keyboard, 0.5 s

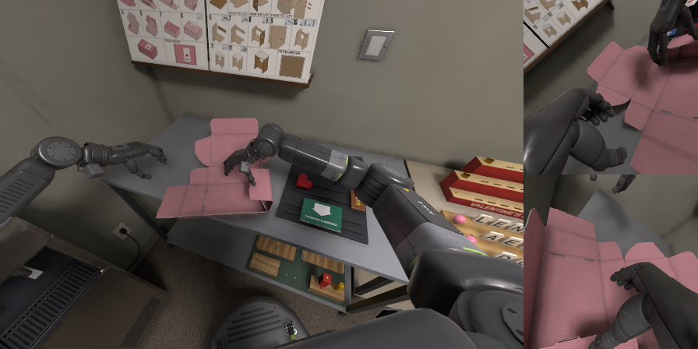R -76 476 429, 0 100 0, -88 0 48, 96, tips 13 -11 123, 21 103 125, 4 104 126, -12 102 121, -28 100 105. L -355 421 418, 20 96 20, -56 28 -78, 50, tips 15 -14 124, 21 -80 125, 4 -80 125, -13 -80 122, -28 -82 110. Base. Head -12 44. Camera 1380, 1 73 68, 100 -1 0

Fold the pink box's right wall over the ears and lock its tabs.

R> d23 r40 s4 i2 q6 x1 thumb 2 3 1 ring 0 3 0
